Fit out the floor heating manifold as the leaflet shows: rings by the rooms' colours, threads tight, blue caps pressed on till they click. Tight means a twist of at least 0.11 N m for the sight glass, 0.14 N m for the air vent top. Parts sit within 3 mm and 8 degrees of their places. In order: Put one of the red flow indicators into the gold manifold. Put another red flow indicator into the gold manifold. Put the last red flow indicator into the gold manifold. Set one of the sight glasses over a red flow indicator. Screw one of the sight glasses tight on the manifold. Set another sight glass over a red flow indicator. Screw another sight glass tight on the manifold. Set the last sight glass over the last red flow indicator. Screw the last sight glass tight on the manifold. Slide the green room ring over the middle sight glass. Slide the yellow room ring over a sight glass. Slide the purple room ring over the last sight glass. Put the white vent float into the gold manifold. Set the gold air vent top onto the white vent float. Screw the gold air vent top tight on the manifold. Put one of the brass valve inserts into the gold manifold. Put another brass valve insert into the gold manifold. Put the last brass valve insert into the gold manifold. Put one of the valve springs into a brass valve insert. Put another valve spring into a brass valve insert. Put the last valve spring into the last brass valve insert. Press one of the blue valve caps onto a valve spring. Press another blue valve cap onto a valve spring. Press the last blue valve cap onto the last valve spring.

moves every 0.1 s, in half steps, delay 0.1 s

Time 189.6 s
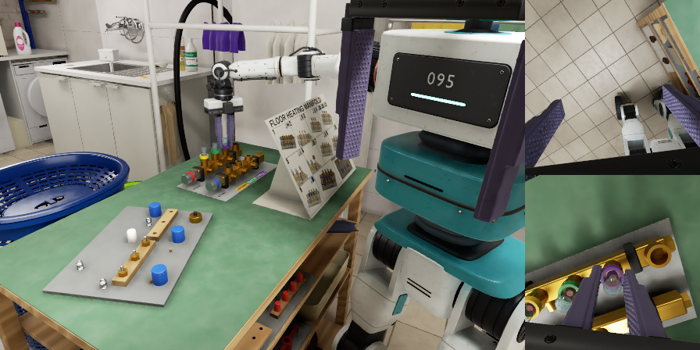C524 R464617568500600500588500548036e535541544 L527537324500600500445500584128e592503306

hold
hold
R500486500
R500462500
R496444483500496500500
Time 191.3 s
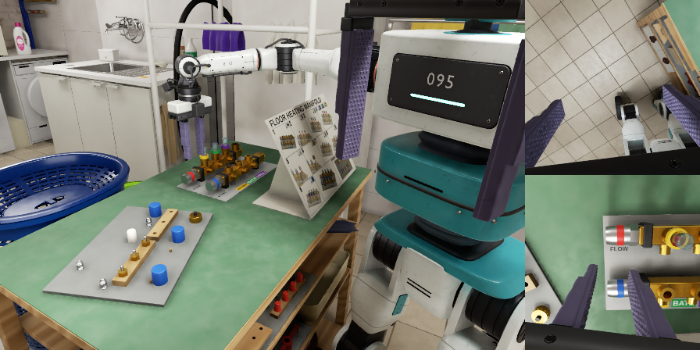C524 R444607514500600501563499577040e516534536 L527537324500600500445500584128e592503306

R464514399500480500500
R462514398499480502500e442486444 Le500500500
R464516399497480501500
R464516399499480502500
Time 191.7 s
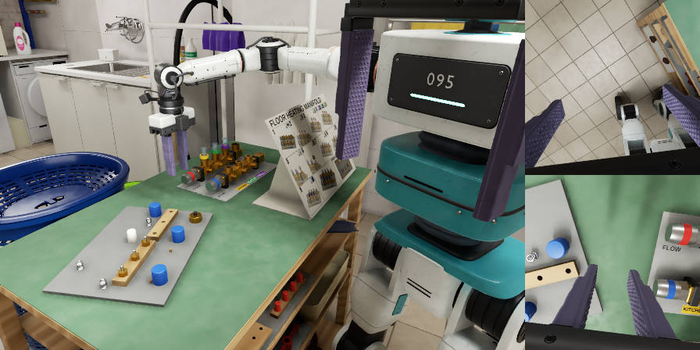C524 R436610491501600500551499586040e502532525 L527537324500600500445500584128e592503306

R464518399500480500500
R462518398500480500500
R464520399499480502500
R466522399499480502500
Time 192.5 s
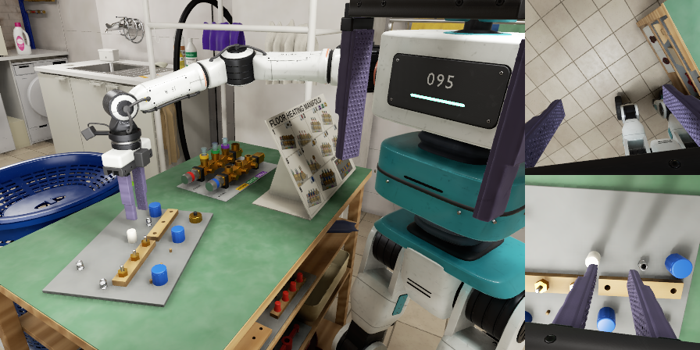C524 R420619447501600500523500597040e482535486 L527537324500600500445500584128e592503306

R493508485
hold
R500500500
hold
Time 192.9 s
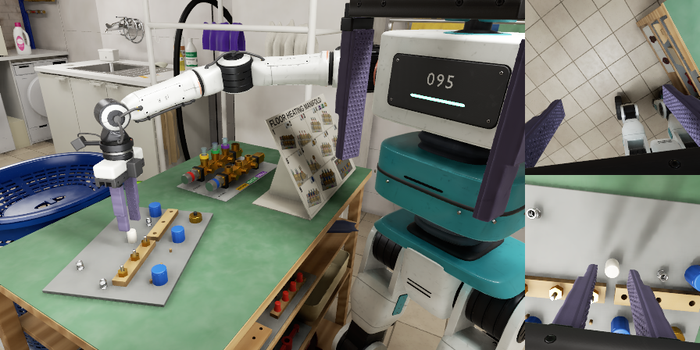C524 R418622442500600500519500598040e481537480 L527537324500600500445500584128e592503306

R500508500500500500491
R500522500
R500530500
R500528500
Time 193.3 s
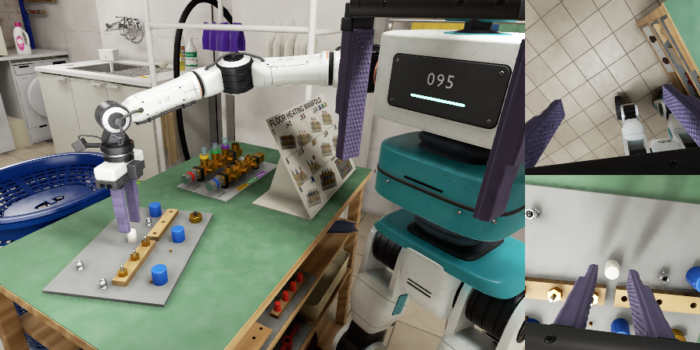C524 R418624442500600500519500598030e481539479 L527537324500600500445500584128e592503306

R498518499
R500508500
hold
hold
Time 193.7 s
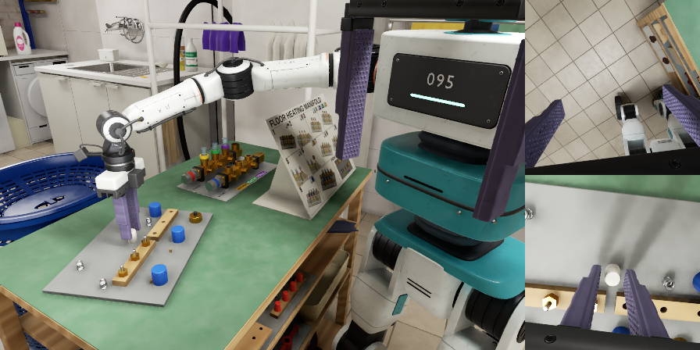C524 R418628442500600500519500598031e481541478 L527537324500600500445500584128e592503306

hold
R500500500500500500485
hold
hold
hold
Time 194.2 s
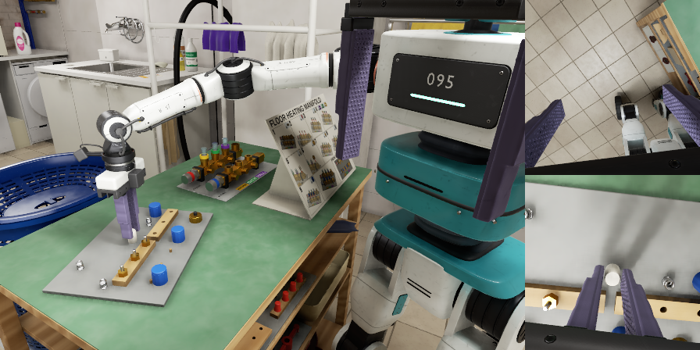C524 R418628442500600500519500598020e481541478 L527537324500600500445500584128e592503306

hold
hold
R500486500500500500495
R500462500
R505444515500502500500
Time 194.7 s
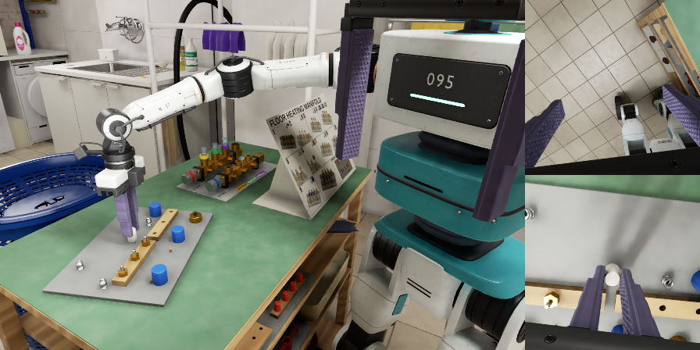C524 R418626442500600500519500598020e481540478 L527537324500600500445500584128e592503306

R515438540500508500500e507458556 Le500500500
R525444565501514498500
R534458586499516497500
R537470595499518497500
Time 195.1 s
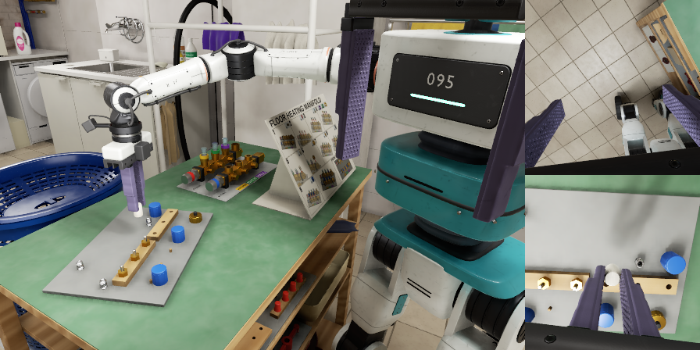C524 R422613453500600500526500597020e483532490 L527537324500600500445500584128e592503306

R537474600501520498500
R539476600501520498500
R540478598501520498500
R537478600501520498500
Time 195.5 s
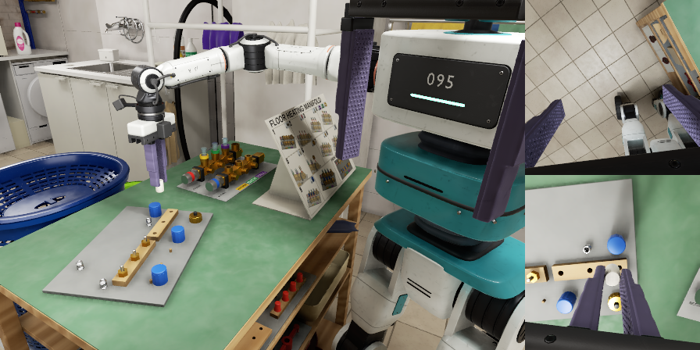C524 R430607475500600500540500591020e492530512 L527537324500600500445500584128e592503306

R537480600501520498500
R537480600500520500500
R537480600500520500500
R539482600501520498500
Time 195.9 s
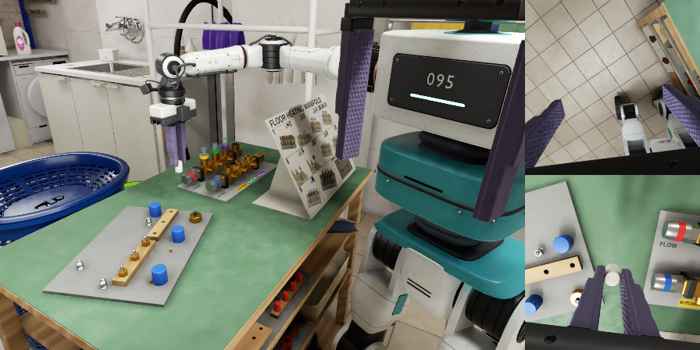C524 R439603497499600499554501584020e505532528 L527537324500600500445500584128e592503306

R537484600501520498500
R538484598501520498500
R539486600503520499500e553524529
R539488600503520499500
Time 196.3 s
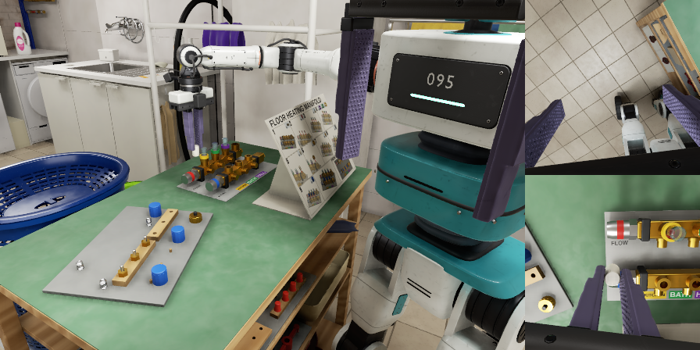C524 R448599519500600499567500575020e519535538 L527537324500600500445500584128e592503306

R537490600500520500500
R538492602500520500500
R538492602503522499500
R536496601503522499500
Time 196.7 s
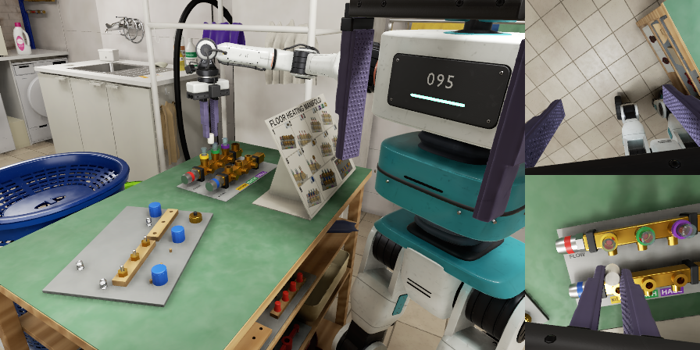C524 R456597541500600499577501563020e530540543 L527537324500600500445500584128e592503306

R537500600503520499500e531512508
R538506602502520501500e523514507
R539512600500520500500
R536524597503520499500
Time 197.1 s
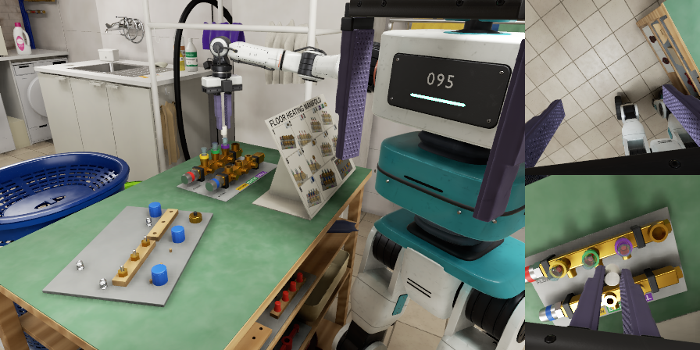C524 R465597564500600499587501550020e536542545 L527537324500600500445500584128e592503306

R532540589503518499500
R525552569502514501500
R514556542e505516498
R504544517502502501500
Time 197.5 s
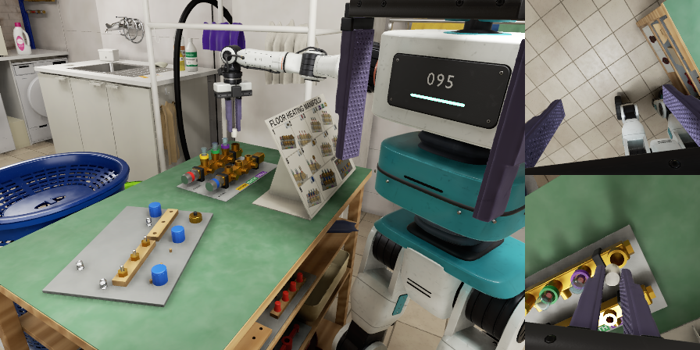C524 R472607581500600499592500539020e538542545 L527537324500600500445500584128e592503306

R500520504
hold
hold
hold
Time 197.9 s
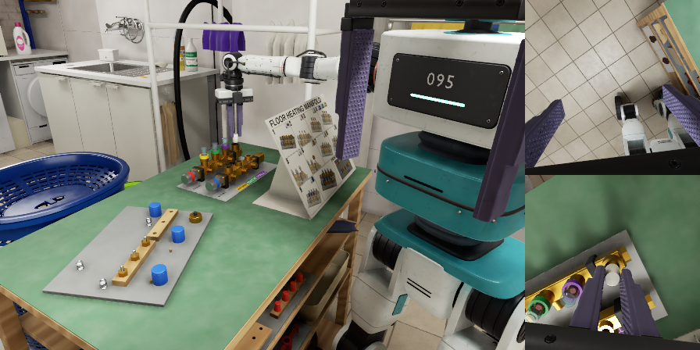C524 R472611582500600500592500539020e538544545 L527537324500600500445500584128e592503306

R498508499
R500514500
R500518500
R500518500
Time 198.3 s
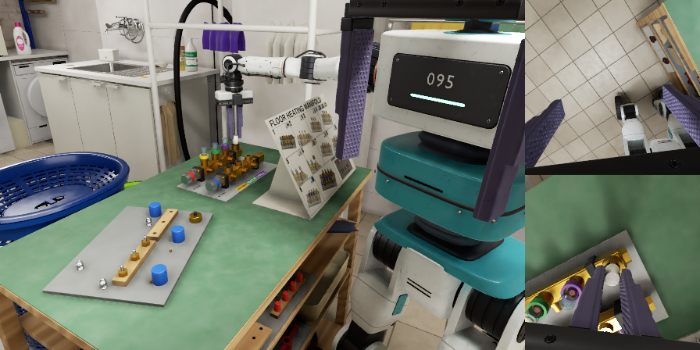C524 R472613582500600500592500539020e537544545 L527537324500600500445500584128e592503306

R500516500
R498516499
R500516500
R500512500
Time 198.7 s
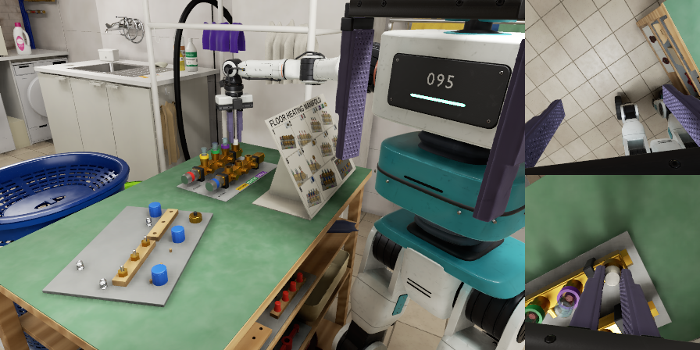C524 R472617582500600500592500539020e537545545 L527537324500600500445500584128e592503306

R500508500
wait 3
R500500500500500500525
hold
hold
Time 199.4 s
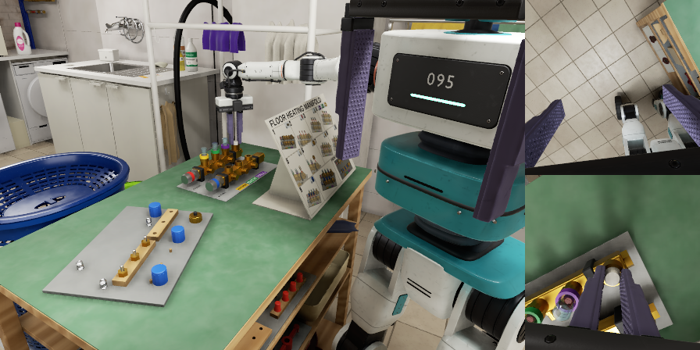C524 R472618582500600500592500539020e537545545 L527537324500600500445500584128e592503306

hold
hold
hold
R500488500
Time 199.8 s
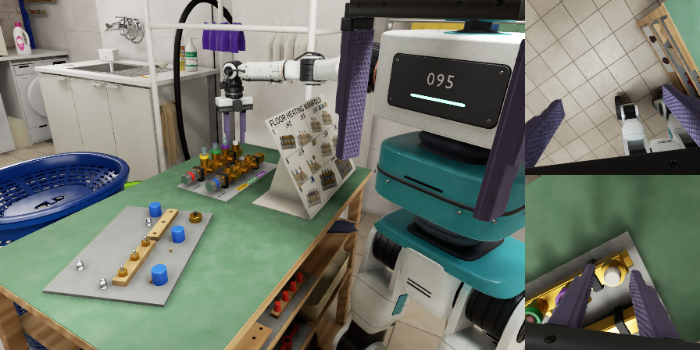C524 R472618582500600500592500539045e537545545 L527537324500600500445500584128e592503306

R500464500
R495442485500496500500e506494502
R484430462500488500500
R477436438500480500500
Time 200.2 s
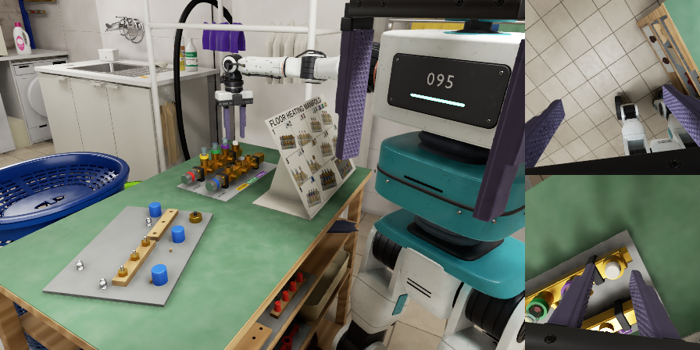C524 R472611581500600500592500540045e538544545 L527537324500600500445500584128e592503306

R472456415501472498500
R469478403500468500500
R470492399498468499500e491504496
R473502396498468499500e482504495
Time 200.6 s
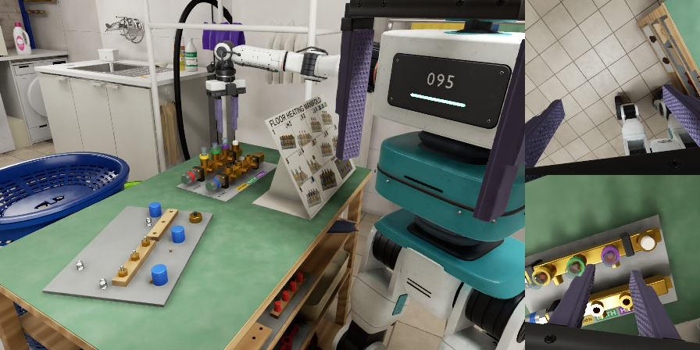C524 R466600564500600501582500557045e538542545 L527537324500600500445500584128e592503306

R474508394498466499500e479500494
R478514395498466499500
R478516395498468499500
R481518397498470499500
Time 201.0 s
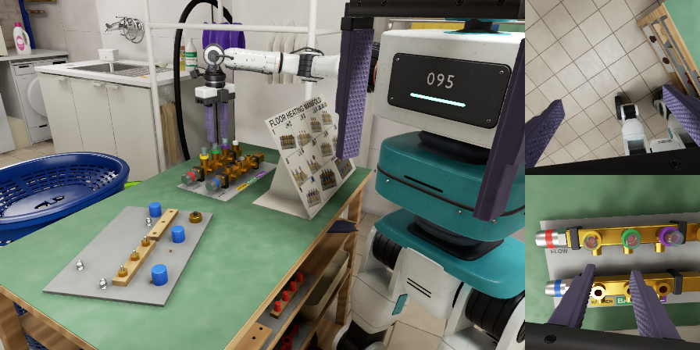C524 R460602541500600501565499576045e534542544 L527537324500600500445500584128e592503306

R482520395498468499500
R484520396497468501500
R486522396497470501500
R488524397498470499500
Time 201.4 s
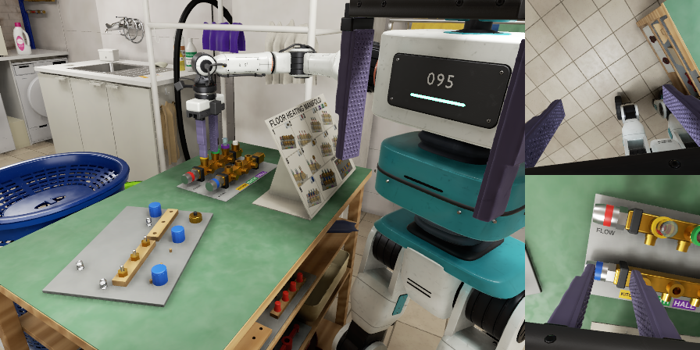C524 R456606518500600501545499589045e527538542 L527537324500600500445500584128e592503306

R490526398498470499500
R491528398497470501500
R494528397497470501500
R496528398500472500500
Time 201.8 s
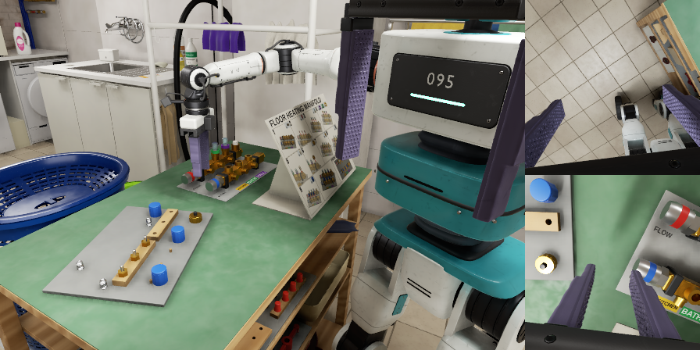C524 R453612495500600500523500597045e515535536 L527537324500600500445500584128e592503306

R495530400500472500500
R497532413497476501500e449486453 Le500500500
R501532436497482501500
R500520461497490501500
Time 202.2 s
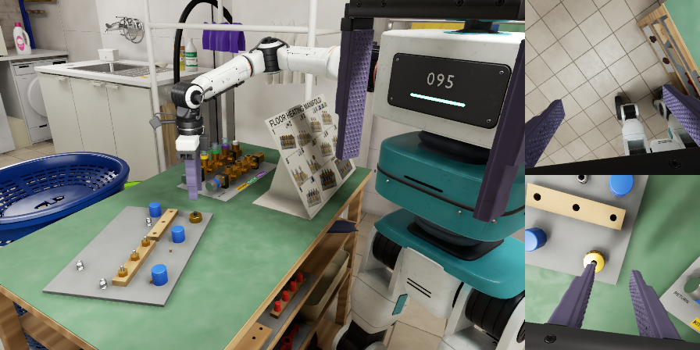C524 R452619473501600501502499600045e502532525 L527537324500600500445500584128e592503306

R501510485500496500500
hold
hold
hold
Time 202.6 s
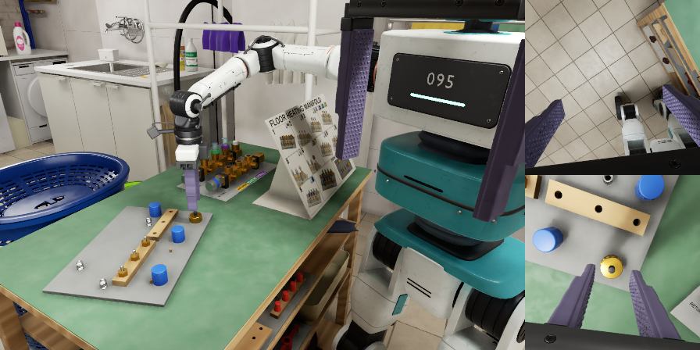C524 R452622468500600501497499600045e499531522 L527537324500600500445500584128e592503306

hold
R501514498
R501530498
R500542500
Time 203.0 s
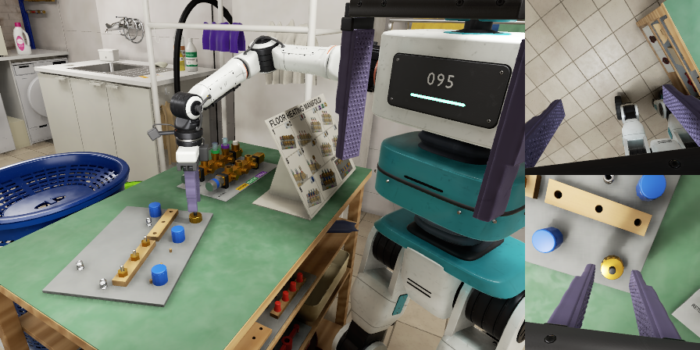C524 R452624468500600500497500600045e499531521 L527537324500600500445500584128e592503306

R500542500
R500536500
R500526500
hold
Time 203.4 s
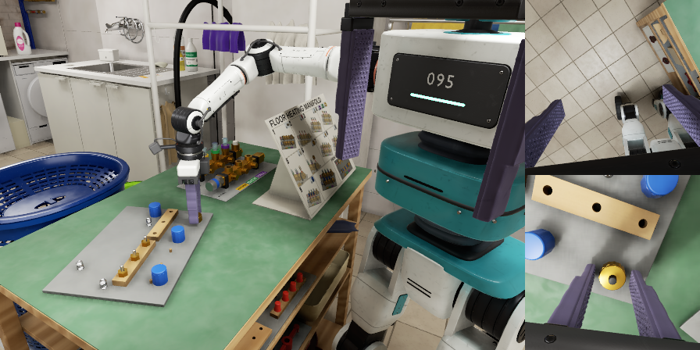C524 R452632468500600500497500600045e497533519 L527537324500600500445500584128e592503306

hold
R500500500
hold
R500500500500500500484
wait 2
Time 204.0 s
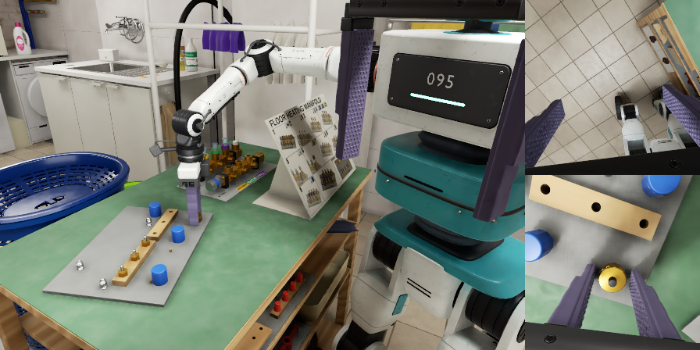C524 R452633468500600500497500600045e497533519 L527537324500600500445500584128e592503306

hold
R500496500
R500476500
R500454504
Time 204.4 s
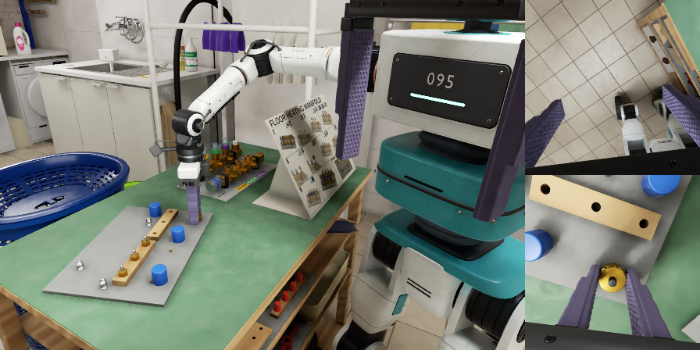C524 R452633468500600500497500600034e497533519 L527537324500600500445500584128e592503306

R503438520500506500500
R507434543500514500500
R512444569498520499500
R514458587501526498500
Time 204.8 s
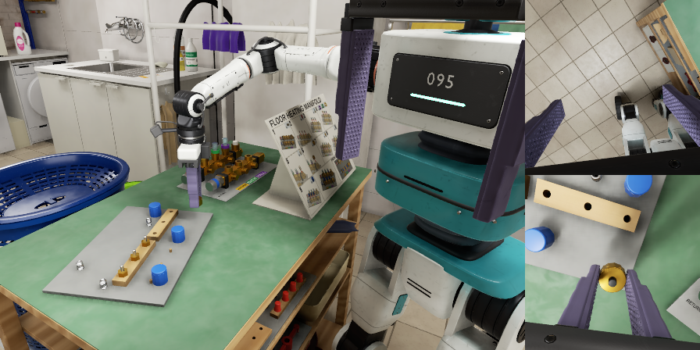C524 R453620473499600500503500600034e503532526 L527537324500600500445500584128e592503306

R516466594501528498500
R517468596501528498500
R516470598501530498500e563524537
R516472598503530499500
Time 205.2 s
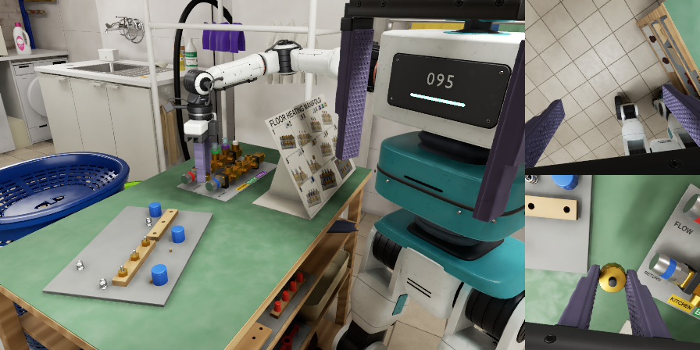C524 R457612493500600499523501597034e517536537 L527537324500600500445500584128e592503306

R515474596502530501500
R516474598502530501500
R516476600503530499500
R516478598501530498500e536514512
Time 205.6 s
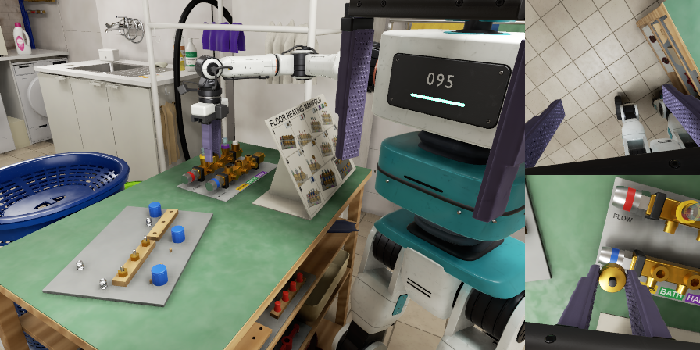C524 R460606515500600499545501589034e531540543 L527537324500600500445500584128e592503306

R516480598500530500500e537516510
R516480598502530501500e529512507
R517482601503530499500e519504505
R516486600503530499500e516502504
